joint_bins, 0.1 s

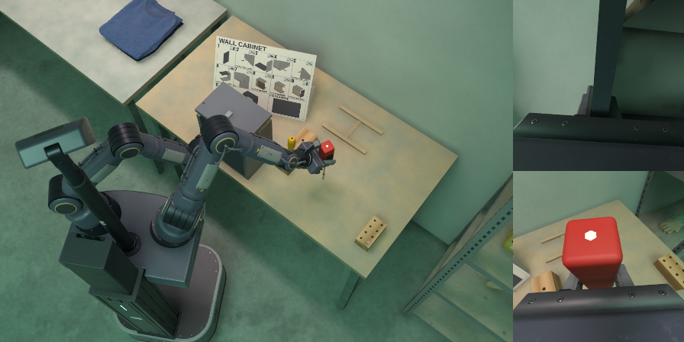R joints 8 26 -55 108 -26 -17 -148, 390 -655 244, 47 -64 -60, -80 -60 1, 42. L joints -68 69 -15 97 34 -61 77, 479 -276 292, 87 -50 0, 0 0 -100, 16. Torso joints 572. Base. Camera -528 -621 1924, 44 11 -89, 17 -98 -4

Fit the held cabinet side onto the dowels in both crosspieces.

128 128 128 128 128 128 128 75 128 129 128 127 128 128 127 0 128 128 128 128
